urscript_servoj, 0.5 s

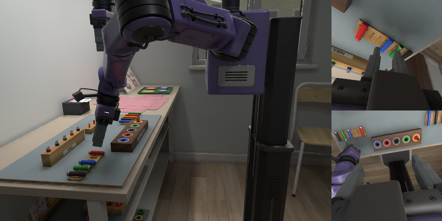R joints 148 -10 42 70 14 -95 72, 486 51 1177, 0 0 -100, 0 -100 0, 94. L joints 110 54 50 121 -90 -76 -61, 472 236 894, 28 13 -95, -42 91 0, 26. Torso joints 777. Base. Camera 158 915 1183, 13 -96 -26, -99 -13 -3
servoj([2.5767, -0.1820, 0.7298, 1.2172, 0.2516, -1.6611, 1.2618]) # right
rq_move(0) # right
servoj([1.9215, 0.9342, 0.8739, 2.1154, -1.5749, -1.3344, -1.0652]) # left
rq_move(185) # left
set_torso([0.777])
set_base([0.000, 0.000, 0.0000])

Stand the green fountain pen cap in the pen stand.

servoj([1.8836, 1.1929, 0.7649, 2.2071, -2.1550, -1.1011, -1.3529]) # left
set_base([0.000, 0.000, -0.0003])
